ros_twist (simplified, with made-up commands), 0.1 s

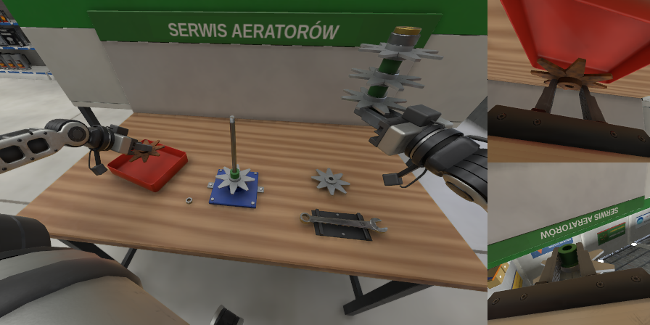R 564 -38 307, 73 68 -1, -68 73 0, 26. L 396 564 110, 72 2 -70, -3 100 0, 39. Base. Head 27 43. Camera 115 37 492, 65 33 -68, 45 -89 0

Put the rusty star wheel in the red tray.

right_twist: {linear: {x: 0.000, y: 0.000, z: 0.000}, angular: {x: 0.00, y: 0.00, z: 0.00}}
right_gripper: {position: 0.017}
left_twist: {linear: {x: -0.011, y: 0.029, z: -0.163}, angular: {x: 0.00, y: 0.00, z: 0.00}}
left_gripper: {position: 0.035}
cmd_vel: {linear: {x: 0.000, y: 0.000}, angular: {z: 0.00}}
head: {pan: 0.00, tilt: 0.00}
